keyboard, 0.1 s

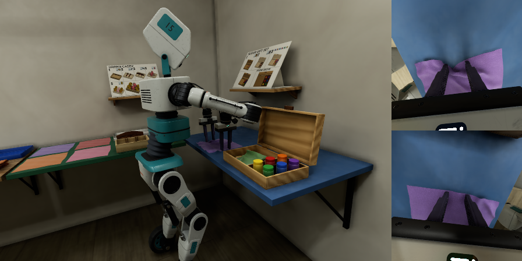R 159 420 1223, -4 100 8, -92 0 -38, 42. L 75 419 1419, 5 99 -12, 92 0 38, 44. Base. Camera 1234, -2 23 97, 100 8 0

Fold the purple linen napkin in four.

L> a1 w2
